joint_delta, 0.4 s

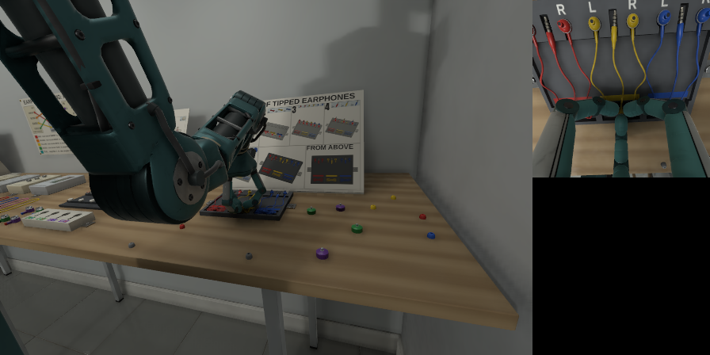R joints -58 11 97 33 -85 128, 242 372 12, 0 0 -100, 41 -91 0, 10, tips 0 -13 137, 11 6 136, -12 7 138. Torso joints 685. Base. Camera 195 -172 255, 20 93 -30, 97 -24 -10

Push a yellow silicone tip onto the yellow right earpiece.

R500503510500488508499t500500499i500500500m500500499
